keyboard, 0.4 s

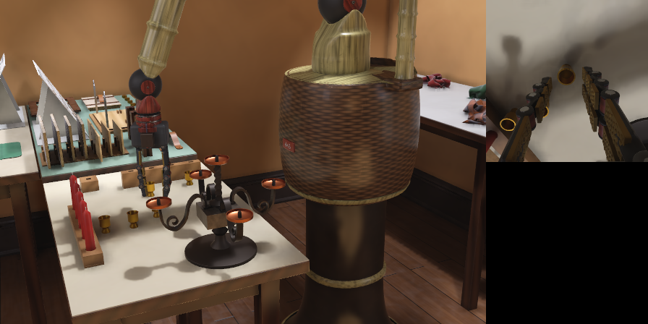R -249 537 1390, 1 100 0, 100 -1 -3, 44. Base. Camera 1378, -1 32 95, 100 3 0

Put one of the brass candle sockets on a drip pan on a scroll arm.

> f3 w1
